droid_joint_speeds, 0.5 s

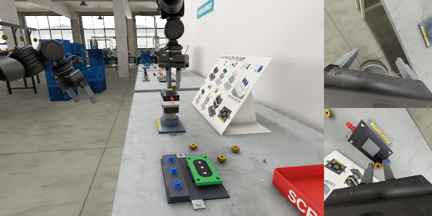R joints 79 -2 -103 32 -74 5 -61, 647 -121 156, 0 0 -100, -11 99 0, 27. L joints -6 2 -16 121 0 -90 16, 427 158 111, 40 -11 -91, -3 -99 11, 110. Torso joints 913. Base. Camera -7 -512 298, 79 54 -29, 56 -83 -2

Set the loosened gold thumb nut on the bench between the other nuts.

[0.01, 0.01, -0.05, 0.04, 0.02, 0.03, 2.12, 0.76, 0.00, 0.00, 0.00, -0.01, 0.00, 0.01, 0.00, 0.00, 0.003, 0.000, 0.000, 0.000]
